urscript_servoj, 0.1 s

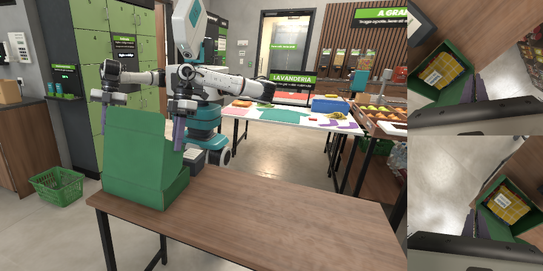R joints 94 21 -79 79 78 -93 19, 592 -93 236, 29 3 -96, -58 80 -15, 7. L joints 96 44 -81 96 81 -93 25, 555 233 235, 30 4 -95, 40 90 16, 7. Torso joints 403. Base. Camera 1123 663 558, -81 -46 -36, -50 87 2
servoj([1.6493, 0.3752, -1.3802, 1.3717, 1.3682, -1.6151, 0.3251]) # right
rq_move(240) # right
servoj([1.6742, 0.7726, -1.4150, 1.6715, 1.4074, -1.6298, 0.4432]) # left
rq_move(241) # left
set_torso([0.403])
set_base([0.000, 0.000, 0.0000])

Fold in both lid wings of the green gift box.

servoj([1.6391, 0.3677, -1.3681, 1.3865, 1.3598, -1.6184, 0.4737]) # right
rq_move(238) # right
servoj([1.6650, 0.7596, -1.4045, 1.6727, 1.4054, -1.6336, 0.5854]) # left
rq_move(239) # left
set_base([0.000, 0.000, 0.0006])
